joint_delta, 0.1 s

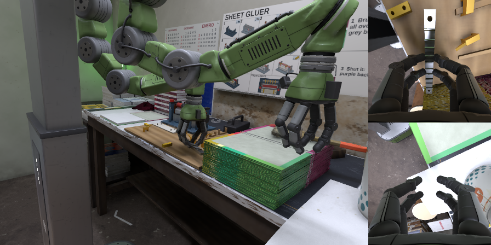R joints 68 -9 69 59 105 165 58, 234 -588 1038, 0 0 -100, 93 -37 0, 29, tips 18 -22 146, 18 22 147, -18 22 146, -18 -22 146. L joints -60 2 34 70 131 134 -5, 292 -180 906, 0 0 -100, 96 -28 0, 12, tips 18 13 146, 18 -15 146, -18 -14 146, -18 14 146. Torso joints 808. Base. Camera -251 -766 1185, 63 74 -25, 77 -64 5

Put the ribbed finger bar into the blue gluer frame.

R500500499501501499500499t500500500i500499500m500500500r500500500 L500483594479411622410488t500482492i500525488m500526487r500475488 B500500500
